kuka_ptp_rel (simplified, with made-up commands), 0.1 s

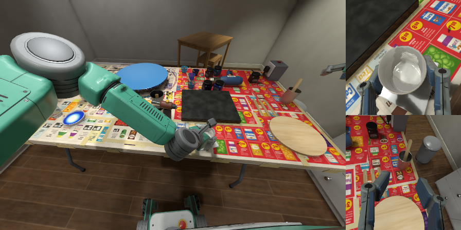R joints 153 96 45 119 52 79 55, 477 -637 264, 65 -40 -64, -53 -85 0, 45. L joints 98 -6 59 112 20 53 106, 391 -179 49, 50 -62 -60, -78 -63 0, 58. Torso joints 227. Base. Head -4 47. Camera 121 -11 480, 67 -5 -74, -7 -100 0

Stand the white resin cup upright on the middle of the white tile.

L: PTP_REL {A1 -0.46, A2 -0.05, A3 -0.23, A4 -0.25, A5 -0.44, A6 0.02, A7 0.06}
L: GRIP(54.6)
